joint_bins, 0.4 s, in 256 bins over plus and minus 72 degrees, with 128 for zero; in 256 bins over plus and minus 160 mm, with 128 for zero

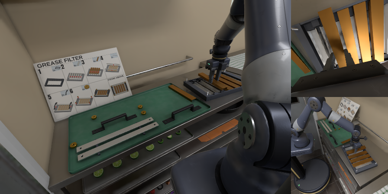R joints 24 51 68 2 58 -35, 570 -221 57, 6 1 -100, 16 -99 0, 31. Torso joints 532. Base. Camera -65 244 417, 85 -9 -52, -17 -98 -10

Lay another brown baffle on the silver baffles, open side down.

128 128 128 128 127 128 45 128 128 128 128
